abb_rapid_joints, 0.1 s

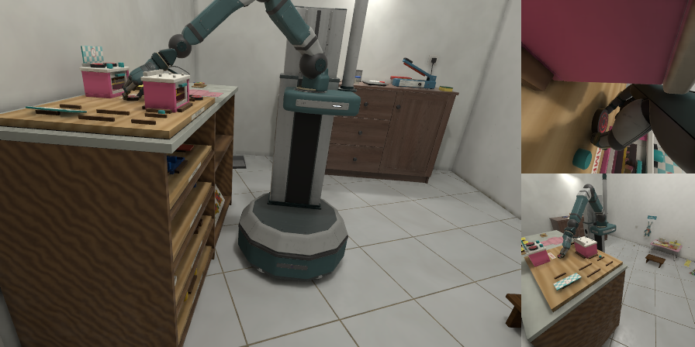R joints 63 38 94 -4 -54, 354 -626 836, -25 -59 -77, 92 -39 0, 27, tips 15 17 124, 15 75 125, 6 43 74. Torso joints 489. Base. Camera 1357 -103 1012, -92 -6 -39, -9 99 6
MoveAbsJ [63.3,38.0,94.1,-4.4,-54.3], vmax, fine, tool0;
g_MoveTo 26.8;
Set_thumb [15.3,17.3,124.5];
Set_index [15.3,74.7,125.3];
Set_middle [5.9,43.5,74.0];
Set_torso [488.5];
Set_base [0.0,0.0,0.0];

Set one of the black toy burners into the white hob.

MoveAbsJ [63.1,37.1,94.4,-3.8,-54.2], vmax, fine, tool0;
g_MoveTo 10.9;
Set_thumb [16.1,28.8,122.7];
Set_index [16.3,63.1,123.4];
Set_middle [5.9,43.5,71.6];
Set_base [-0.1,0.0,0.0];
